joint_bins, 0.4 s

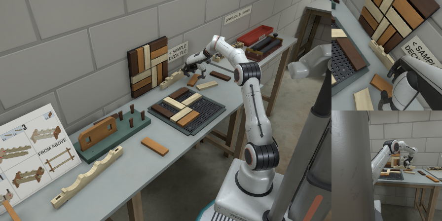R joints 52 40 60 14 67 -88, 602 -531 893, 0 -11 -99, 100 6 -1, 31, tips 23 30 158, 23 103 160, 8 62 106, -14 57 94, -30 55 84. Torso joints 356. Base. Camera 37 882 1787, 38 -70 -61, -88 -48 -1

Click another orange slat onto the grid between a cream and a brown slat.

127 131 127 129 126 128 57 128 128 128 128 128 128 128 128 128 128 128 128 128 128 128 128 128 128 128
